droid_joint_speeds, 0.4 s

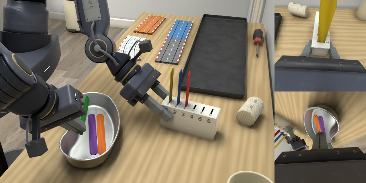R joints 23 25 2 116 30 37 17, 420 -214 73, 20 57 -80, -85 -30 -42, 0. L joints -34 63 -6 100 -135 39 -34, 585 -57 41, 82 -12 -56, -14 -99 0, 44. Torso joints 466. Camera 687 -674 494, -24 80 -54, 96 29 0

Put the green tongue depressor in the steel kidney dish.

[0.02, 0.04, 0.01, 0.02, 0.02, -0.06, -0.04, 1.00, 0.00, 0.00, 0.00, 0.00, 0.00, 0.00, 0.00, 0.69, 0.000]
